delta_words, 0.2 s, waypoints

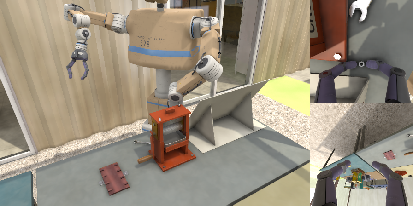R -449 451 1143, -18 84 -50, 97 7 -23, 54, tips 0 -35 146, 0 35 146. L 83 790 1010, 0 100 0, -58 0 82, 20, tips 0 19 130, 0 -18 131. Base. Camera 788, -2 49 87, 100 5 0

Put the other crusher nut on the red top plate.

R right 0 tipaway 0 open 1t500500500i500501500 L right 0 tipaway 0 close 2t500498500i500503500 B500500500
